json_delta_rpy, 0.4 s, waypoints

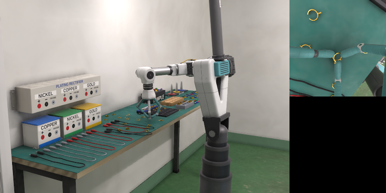R 481 -129 -4, -2 -8 -100, -100 -5 3, 15, tips 0 -14 167, 12 7 167, -12 7 167. Base. Camera -594 1526 542, 55 -81 -19, -83 -56 0

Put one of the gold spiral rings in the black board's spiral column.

{"arm": {"position": {"x": 53.7, "y": -75.4, "z": 16.7}, "rotation": {"roll": 0.6, "pitch": -0.2, "yaw": 33.6}, "grip": 0.00, "thumb": {"thumb_x": 0.0, "thumb_y": 2.0, "thumb_z": -0.8}, "index": {"index_x": -1.0, "index_y": -1.1, "index_z": -0.3}, "middle": {"middle_x": 2.8, "middle_y": -2.7, "middle_z": -1.5}}, "base": {"forward": 0.0, "left": -0.1, "turn_left": 0.0}}
